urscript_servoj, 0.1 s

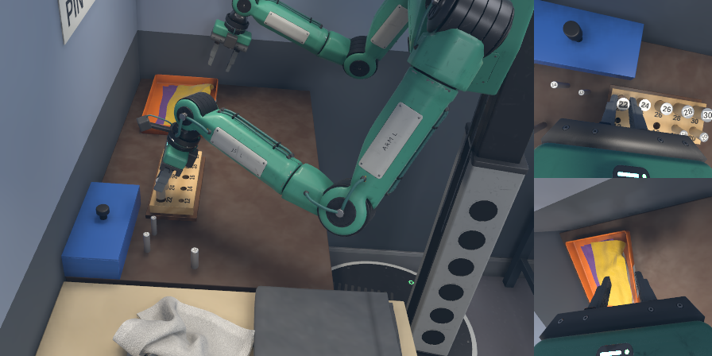R joints 20 13 -4 95 17 -95 85, 634 -302 125, 31 6 -95, -93 -18 -31, 45. L joints 19 18 -21 94 12 -86 31, 633 250 84, 37 6 -93, 18 -98 0, 21. Torso joints 797. Base. Camera 272 1252 899, 9 -80 -60, -98 -18 8
servoj([0.3421, 0.2355, -0.0701, 1.6539, 0.2969, -1.6550, 1.4870]) # right
rq_move(151) # right
servoj([0.3318, 0.3057, -0.3641, 1.6365, 0.2066, -1.4999, 0.5434]) # left
rq_move(206) # left
set_torso([0.797])
set_base([0.000, 0.000, 0.0000])

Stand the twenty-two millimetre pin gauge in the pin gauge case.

servoj([0.3318, 0.3040, -0.3652, 1.6277, 0.2046, -1.4916, 0.5427]) # left
rq_move(229) # left
set_base([0.000, 0.000, -0.0004])
